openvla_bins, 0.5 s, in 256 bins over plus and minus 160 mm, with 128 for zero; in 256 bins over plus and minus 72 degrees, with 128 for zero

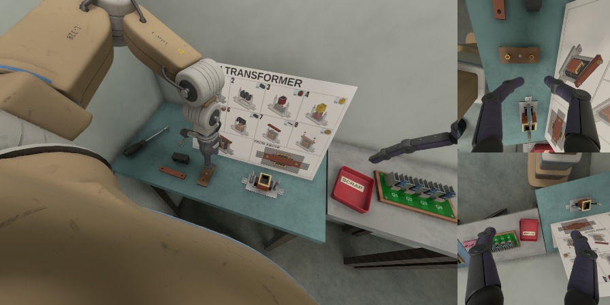R 343 43 301, 0 58 82, -83 -45 32, 126, tips 0 -74 146, 0 74 147. L -52 20 596, 3 47 88, 25 -86 45, 33, tips 0 26 145, 0 -24 146. Base. Head 34 55. Camera 1499, 0 -58 -82

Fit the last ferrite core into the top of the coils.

127 128 128 128 128 128 255 128 128 128 128 128 128 46 111 157 119 127 129 74 128 128 128 128 128 128 128 128 128 128 128
